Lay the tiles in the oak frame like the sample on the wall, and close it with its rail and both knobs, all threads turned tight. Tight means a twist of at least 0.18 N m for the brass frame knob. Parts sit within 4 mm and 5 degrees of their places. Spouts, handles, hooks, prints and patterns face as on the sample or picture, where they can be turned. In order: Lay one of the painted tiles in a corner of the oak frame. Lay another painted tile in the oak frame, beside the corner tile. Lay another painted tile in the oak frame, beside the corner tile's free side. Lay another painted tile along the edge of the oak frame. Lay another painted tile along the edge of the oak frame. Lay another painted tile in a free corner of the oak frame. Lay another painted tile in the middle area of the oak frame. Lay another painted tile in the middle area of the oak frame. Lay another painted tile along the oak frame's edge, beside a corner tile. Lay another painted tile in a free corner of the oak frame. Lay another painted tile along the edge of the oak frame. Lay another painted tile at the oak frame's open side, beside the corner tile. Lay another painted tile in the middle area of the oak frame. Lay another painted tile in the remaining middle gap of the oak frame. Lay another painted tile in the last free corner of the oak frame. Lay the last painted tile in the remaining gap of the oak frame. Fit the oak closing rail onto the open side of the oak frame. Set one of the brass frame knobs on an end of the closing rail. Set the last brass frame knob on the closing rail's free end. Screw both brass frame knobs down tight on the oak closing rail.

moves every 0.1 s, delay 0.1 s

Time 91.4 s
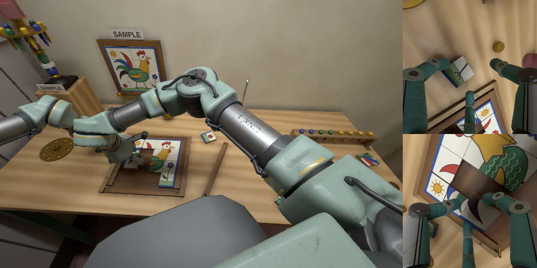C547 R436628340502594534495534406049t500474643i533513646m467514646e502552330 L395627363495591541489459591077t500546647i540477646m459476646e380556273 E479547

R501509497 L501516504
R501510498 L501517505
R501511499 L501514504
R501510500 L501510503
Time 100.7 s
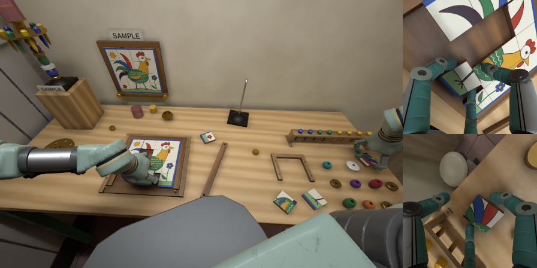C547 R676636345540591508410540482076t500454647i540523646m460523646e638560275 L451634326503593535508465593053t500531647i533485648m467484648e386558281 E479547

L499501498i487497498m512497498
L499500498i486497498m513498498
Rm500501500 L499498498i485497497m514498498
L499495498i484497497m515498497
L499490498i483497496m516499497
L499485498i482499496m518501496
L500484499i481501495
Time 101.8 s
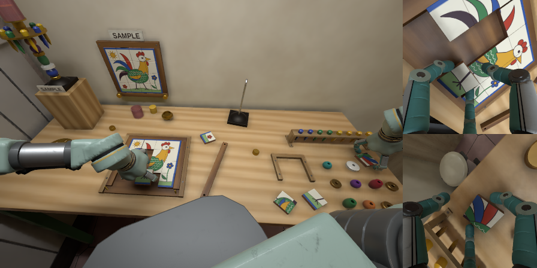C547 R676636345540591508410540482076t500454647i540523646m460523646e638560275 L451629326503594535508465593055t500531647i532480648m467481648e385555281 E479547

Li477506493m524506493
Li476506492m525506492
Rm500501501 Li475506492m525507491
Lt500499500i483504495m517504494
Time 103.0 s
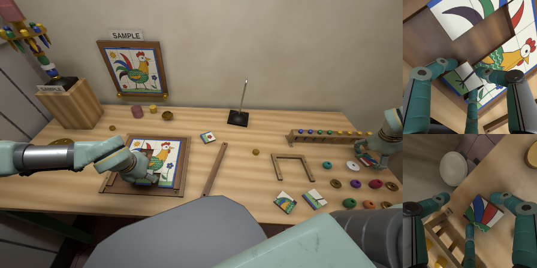C547 R676636345540591508410540482076t500454647i540523646m460523647e639560275 L451633325503595532509467594043t500520643i533488646m467489646e386558281 E479547

Rm499502500 L499505500t500501500i484502496m517502496
Rm499502499 L500503500t500502500i485501496m515501496
L499502500i487500497m514500497
Li486501497m515501497
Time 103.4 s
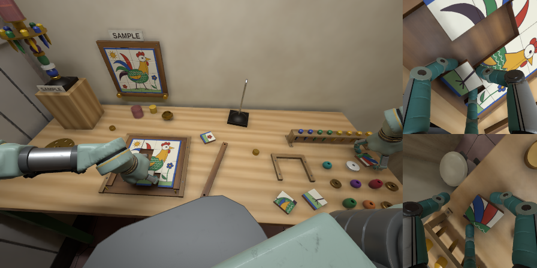C547 R676636345540591508410540482077t500454647i540523646m459524646e638560275 L451635326503595533509467594045t500522644i533488646m467488646e386559281 E479547

Lt500498499i482504495m518503495
Lt500497499i481504495m519504495
Lm519504494
Rm500500501
hold
L500499499
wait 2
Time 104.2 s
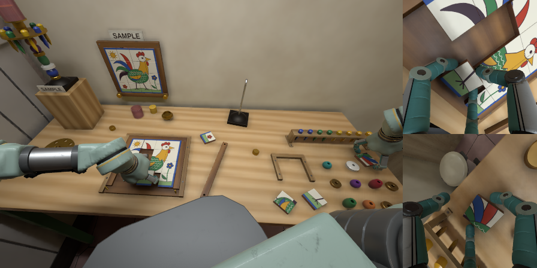C547 R676636346540591508410540482077t500454647i540523646m460524647e638560275 L451635326503595532509468594043t500520643i533488646m468489646e386559281 E479547

Lm519503495
hold
L499499498
L499499497
L499499496
Rm500499500 L499500495
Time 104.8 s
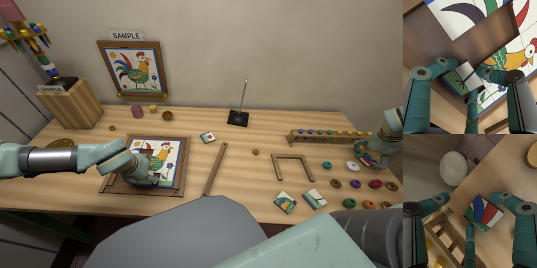C547 R676636345540592508410540482077t500454647i540523646m460524647e639560275 L451635325503595532509467594043t500520643i533489646m468489646e386559281 E479547

L499500495
L500501496
hold
hold
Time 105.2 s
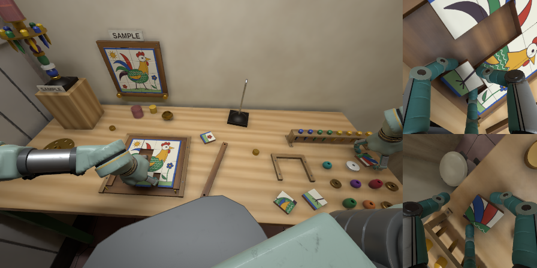C547 R676636345540591508410540482077t500454647i540523646m460523647e638560275 L450635324503595532509467594044t500520643i533489646m468489646e386559280 E479547

L500500499i480503495
Lt500498499
hold
hold
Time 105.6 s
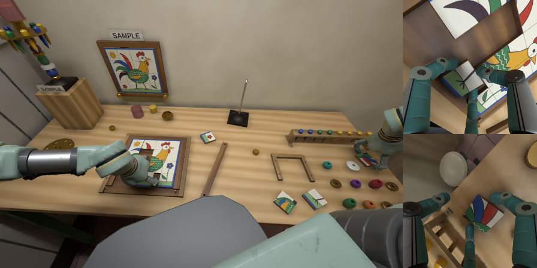C547 R676636345540591508410540482076t500454647i540523646m460523647e638560275 L451635324503595532509468594044t500520643i533489646m468489646e386559280 E479547

Lt500499500i490502498m510502498
Lt500500501i499500500m501500500
Lt500502500i501499500m499499500
Lt500503500i502498500m498498500
Lt500504500i503497500m497498500
Rm500501501 Lt500513501i506493500m494494500
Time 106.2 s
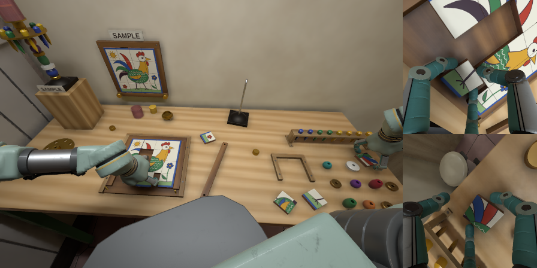C547 R676636345540591508410540482076t500454647i540523646m460523647e638560275 L451635324503595532509467594048t500523644i535488646m466488646e386559281 E479547

Lt500520502i512488500m488488500
Lt500519502i513487500m487487500
Li513486500m488487500
Rm499501500 Lt500506501i509488500m490487500
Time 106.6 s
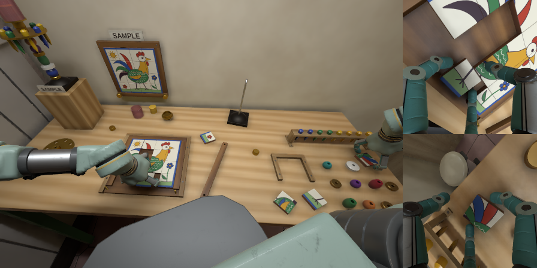C547 R676636345540591508410540482076t500454647i540523646m460523647e638560275 L451635324503594533509467594074t500542646i543481645m459481646e386559281 E479547

Li507488501m491487500
Li505489501m491488500
Rm499501499 L500503497i504490501m491489500
Li503491501
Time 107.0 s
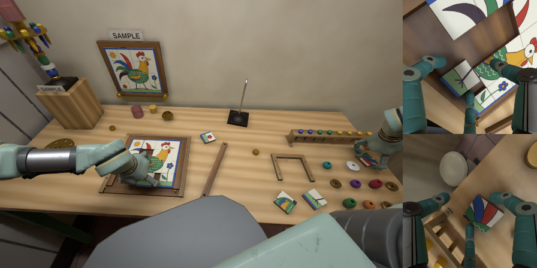C547 R676636345540591508410540482076t500454647i540523646m460523647e638560275 L450634325503594533509467594083t500546647i547475646m458474646e386558281 E479547

Li502492501
Li501492501m491493500
Li501493501
Li500494501m492495501
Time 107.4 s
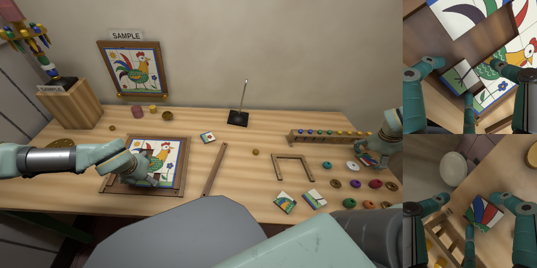C547 R676636345540591508410540482077t500454647i540523646m459523646e638560275 L450634325503594533509467594084t500546647i547473646m457473646e386558281 E479547

Lm492495501
Rm500501501 Li499495501m492496501
Rm500500501
Li498495501m492496501
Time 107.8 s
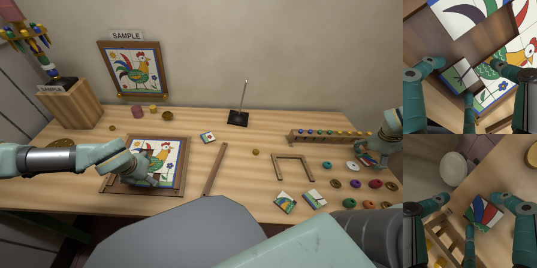C547 R676636346540591508410540482077t500454647i540523646m460523647e638560275 L450634325503595532509468594084t500546647i546473647m457473647e386558281 E479547

Li498496500m492497500
Li497496500
R500499499t500508500i493496500m507496500 L500503497
R500500499t500512500i489494501m511494500 L499499496502500498500i496496500m493497500
R500501499t500512500 L498496497502500495500m493497501
R499501499t500503499i496498499m504498499e499495504 L497494498502499490500i497497500m494498500
Rt500503499i493497498m507497498e499494504 L497493499500499487500i498499500
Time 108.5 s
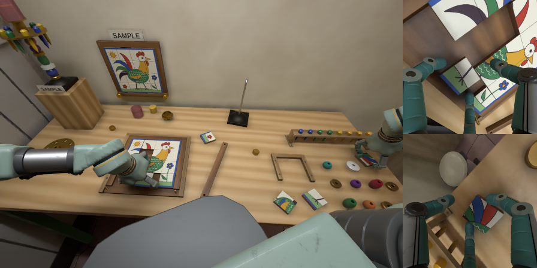C547 R676636345540592508410540482058t500465647i534518647m466518647e639560275 L450634324506594533509466594085t500546647i543471647m454472647e383559278 E479547

R500499498t500506497i487495496m513494496 L500494500500499487500m497500500
R500492498t500509497i485493495m515493495 L503495500499500490500i500503500m498500500
R500480499500498500500m515494496 L508497499i499505500m499501500
R489467500500494500500i486495496 L512498499i498505500m499501500
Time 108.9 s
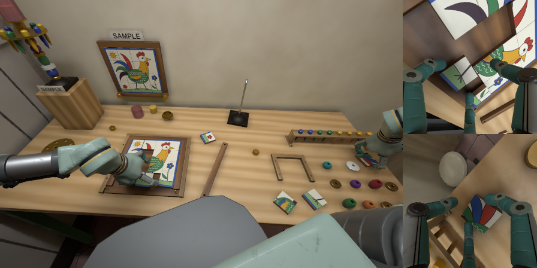C547 R676636345540591508410540482051t500471644i533515646m467515646e639559275 L450632324518593532503467594083t500546647i542472647m455473647e379562273 E479547

R471458500500488500500t500501500 L515498500i498504500m497502500
R450456500500482500500 L515498500
R436460500500479500500e504496479 L515498501m489501500
R428466501500477501500e502498488 L514499501m483502501
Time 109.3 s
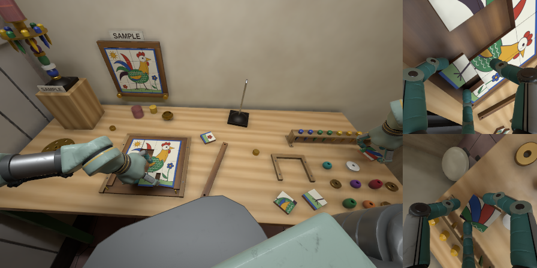C547 R666623346538591514414540469049t500473643i533513645m467514646e641557267 L454632324519593532503467594074t500546647i541476647m469473646e382562276 E479547

R424471501500475501500 L513499501m479502501
R422476502499474501500 L511499501m474501502
R421480501499473501500 L509499500i498501500m469499502
R420485501499473501500e498496515 L506496499m465497502
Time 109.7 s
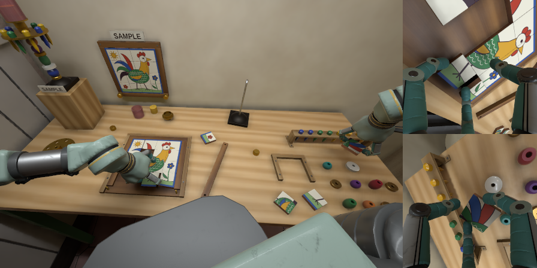C547 R640613347533592524426540446049t500473643i533513645m467514646e641556266 L457632325519593532504467594069t500546647i541476647m475477644e383562277 E479547

R419487501499472501500e497497521 L503491499i499500500m461496501
R419490500499471501500e494499528 L500485500501501500500m458495500
R419492500499470501500 L496480504502503500500m457491499
R418494500499469501500 L486477510503508501500m459490498
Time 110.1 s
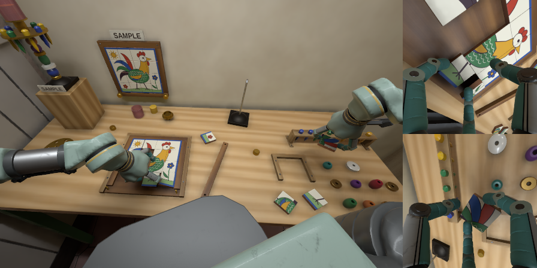C547 R612609348523592532448539424049t500473643i533513645m467514646e640554273 L456628325520593532504466594073t500546647i540477647m463480645e382559276 E479547

R417495500499469501500 L470476519504515502500m467490496
R416495500499469501500 L454478526506522503500m478491496
R416495499499469501500 L443481531508528503500m508500501
R418496498499469501500e484495537 L439487531509531502500m526506504e482486475
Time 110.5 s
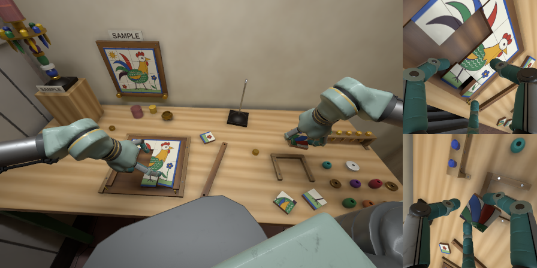C547 R583608348510592537478538410049t500473643i533513645m467514646e634552289 L445620331524592532522462590098t500546647i540477647m427471643e375553268 E479547

R423497498499471501500e471495555 L441492530510532501500m529507504e488492481
R427498498499473500500e467493554 L444495529510531501500m522504502
R429499499499474500500 L447499527509530500500
R430500498499473500500 L447502527508529500500m505500500
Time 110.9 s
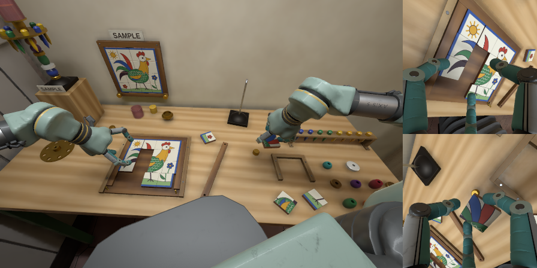C547 R556607348497593537510537408049t500473643i533513645m467514646e624550308 L426618342534589531553454572079t500546647i540477647m456477647e372551263 E479547

R430500498500473500500 L448507525508528499500
R429500497500473500500 L449511525508527498500
R427501497499473500500e448496546 L453516522507524498500
R423502497499471500500 L461515519506519498500
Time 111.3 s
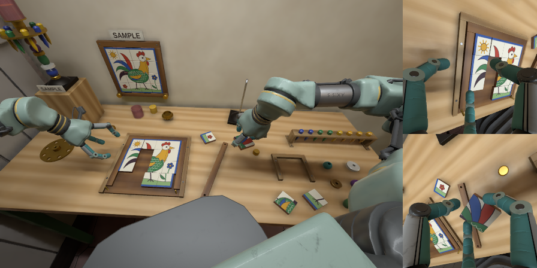C547 R532608348486593534539536415049t500473643i533513645m467514646e608549324 L409621351545585525571448547077t500546647i540477647m459476647e375558268 E479547

R420504497499470500500 L473512513504513499500
R418504496500470500500
R418506495500471501500 L495501501
R419508495500472501500
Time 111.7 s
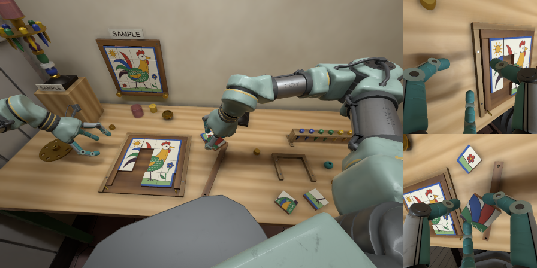C547 R505609346476594525566535433049t500473643i533513645m467514646e586548337 L400624355551583522576445534077t500546647i540477647m459476647e380560273 E479547

R420511495500472500500 L500499498
R421515496500473500500
R422518496500474500500e427512511
R424523496499475500500e430514506
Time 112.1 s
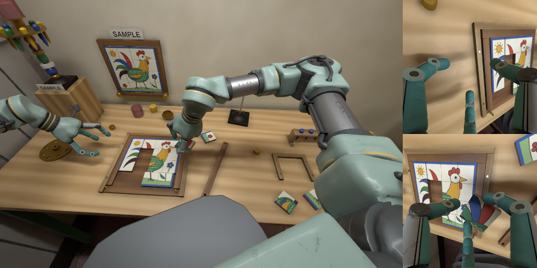C547 R477613345469594516584534458049t500473643i533513645m467514646e561552344 L400624355550584522576445534077t500546647i540477647m459476647e380560273 E479547

R426525496500476500500
R428529496500477500500
R437527496501480501500
R452524497500485501500
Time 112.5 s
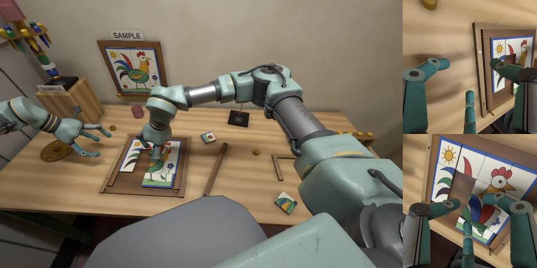C547 R451623344467594506593534484049t500473643i533513645m467514646e537558343 L400625355550584522576445534077t500546647i540477647m459476647e381561273 E479547

R471518498500490501500
R487510499
hold
R501500500501500500500
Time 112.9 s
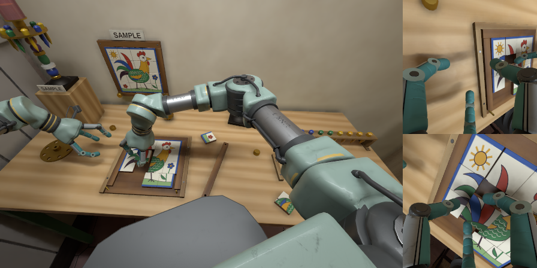C547 R441630343466594501594534495049t500473644i533513645m467514646e530562341 L400625355550584522576445534077t500546647i540477647m459476647e381561273 E479547

hold
hold
hold
R502498499
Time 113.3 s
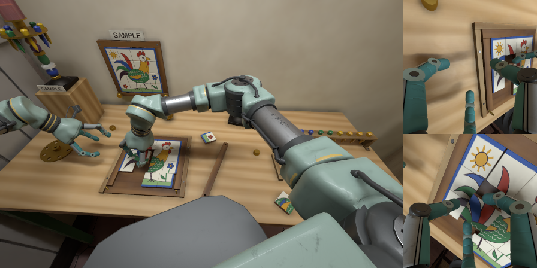C547 R440630343466594502594534495049t500473643i533513645m467514646e530562341 L400625355550584522576445534077t500546647i540477647m459476647e381561273 E479547

R503498499 L503498498
R504498500 L504498498
hold
hold
hold
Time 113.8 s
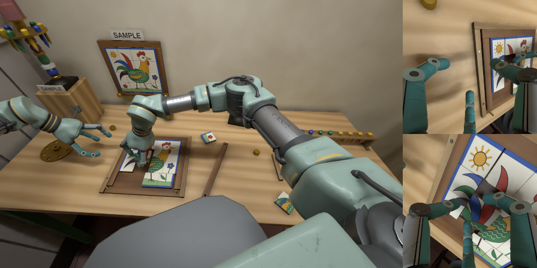C547 R441630343466594502594534495049t500473643i533513645m467514646e530562341 L401625355550584522576445534077t500546647i540477647m459476647e381561273 E479547

R501502499
R500506499500501500500
R501510499
R501510499
R501509499
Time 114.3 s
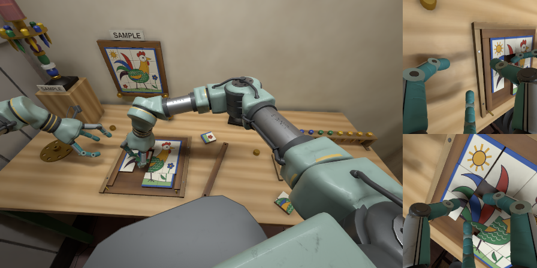C547 R441632343466594502594534494049t500473644i533513645m467514646e530564341 L401625355550584522576445534077t500546647i540477647m459476647e381561273 E479547

R501507499
R501505499
hold
R501500499
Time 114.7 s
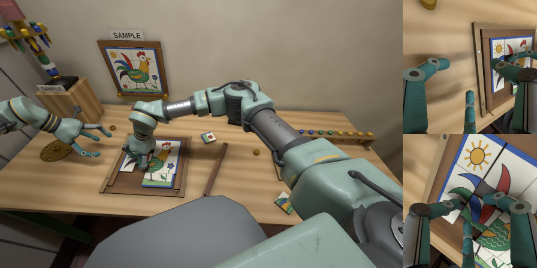C547 R441635343466594502594534494049t500473644i533513645m467514646e530565341 L401625355550584522576445534077t500546647i540477647m459476647e381561273 E479547

R501499499
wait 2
R502498499t500498500i488497497m511497497
R502497499t500491502i496502500m504502500
R502494499t500483503i505507501m495507501
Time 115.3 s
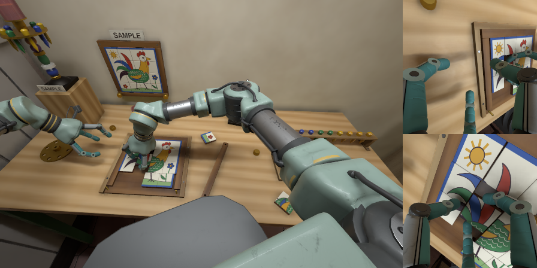C547 R441635343466594502594534494051t500471644i533513645m467513646e530565341 L401625355550584522576445534077t500546647i540477647m459476647e381561273 E479547

R501492499502500500500t500483503i508508501m492508501
R501491498506500499500i508509501m492509501
R500492497511500499500i505506500m495506500
R499493498513500499500t500498500i501503500m498503500
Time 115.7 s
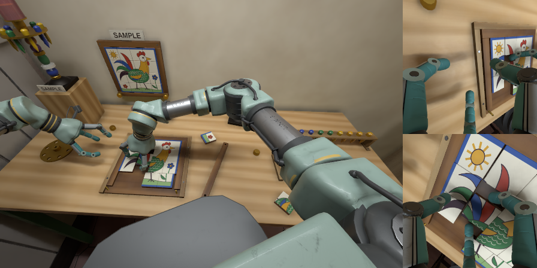C547 R441633343467594508594533496076t500455647i541523647m460523647e529563341 L401625355550584522576445534077t500546647i540477647m459476647e380561273 E479547

R499495501511500499500m500501500
R500497508507500500500
R501498514
R501498518
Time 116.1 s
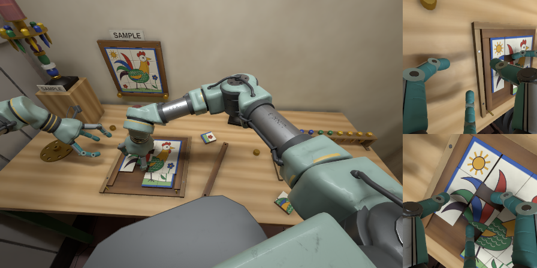C547 R440632346468593517594533499078t500454647i541523646m459524647e528561341 L401625355550584522576445534077t500546647i540477647m459476647e381561273 E479547

R501498517
R501499512
R501499507
R501498503
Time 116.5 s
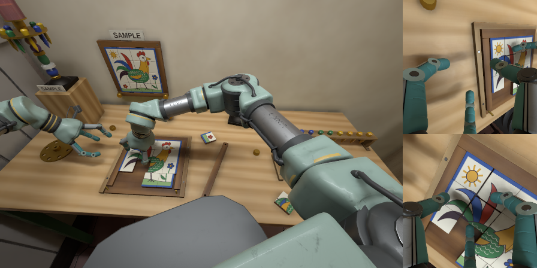C547 R440632350467593517594533499078t500454647i541523646m459524647e528561341 L401625355550584522576445534077t500546647i540477647m459476647e381561273 E479547

R501496500 L502498498
R501491497 L506495496500498501500
R502486495m502499500 L512492493499495501500
R508481493500499500500 L521487489497490502500
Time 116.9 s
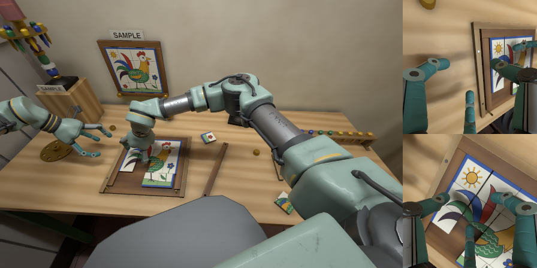C547 R440630350467593517594533499078t500454647i541523646m459524647e528559341 L402624354549584523576446536077t500546647i540477647m459476647e379560271 E479547

R517478491500496500500 L530484485496486503500
R535475486498491500500 L538484481494481504500
R552473480497486501500 L544485478493478505500
R566475476496483502500 L547489476491475504500
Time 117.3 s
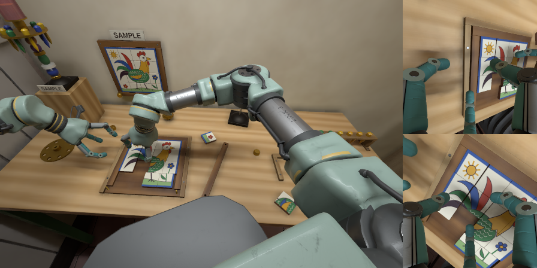C547 R450623346466593513594533507077t500454647i541523646m460523647e539554344 L413620349541587526570451553077t500546647i540477647m459476647e375554266 E479547

R572478473495480502500 L548492476491473504500
R575483472495478501500 L548496475490472503500
R575487472494476501500 L547499475489471502500
R575490471494476500500 L546501475489471501500
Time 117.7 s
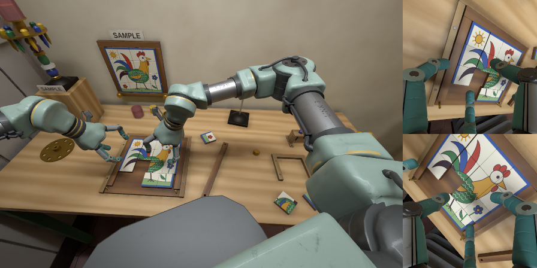C547 R473616337462593500589536527077t500454647i541523646m460523647e565550343 L428618341528592527551461577077t500546647i540477647m459476647e375547267 E479547

R576493471494476500500 L545502475489471500500
R576495471494477500500 L545504475490473499500
R576497471494477499500 L544506475490474499500
R576499472495479499500 L541509476491478498500
